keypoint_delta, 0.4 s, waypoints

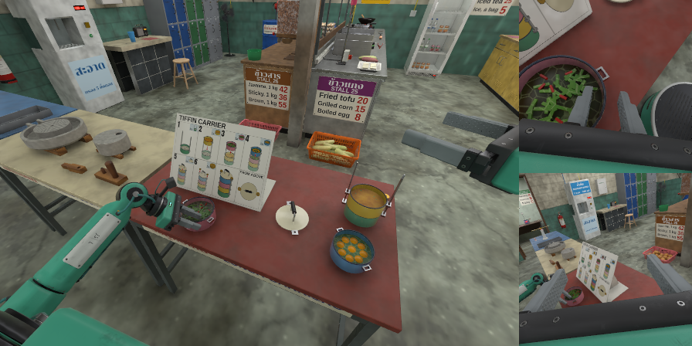R 266 160 304, -53 7 84, 85 1 53, 110. L -207 585 469, 72 68 12, 17 0 -99, 35. Base. Camera 644, 0 63 78, 100 0 0

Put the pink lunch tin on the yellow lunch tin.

R500500500500500500500500500 L500506499500500501500499501 B500500500
